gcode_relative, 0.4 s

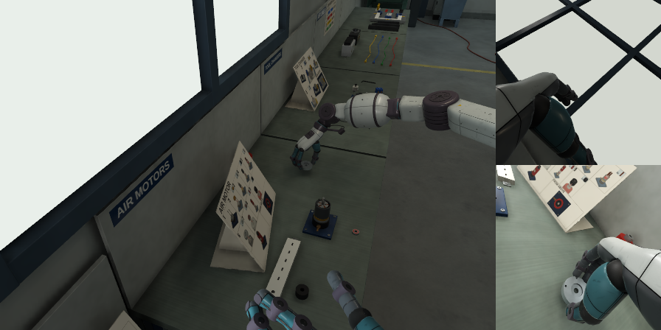R 801 -608 57, 0 -1 -100, 73 69 -1, 51, tips 21 20 153, 34 92 155, 9 91 154. L 571 454 601, 79 -59 17, -50 -77 -39, 119, tips 21 13 152, 30 -130 154, 6 -130 154. Base. Camera 525 738 1003, 32 -75 -58, -93 -37 -2

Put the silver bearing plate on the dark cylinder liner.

T1 G91 G1 X-22.1 Y49.9 Z39.8 A0.1 B0.0 C-16.4 S36.0
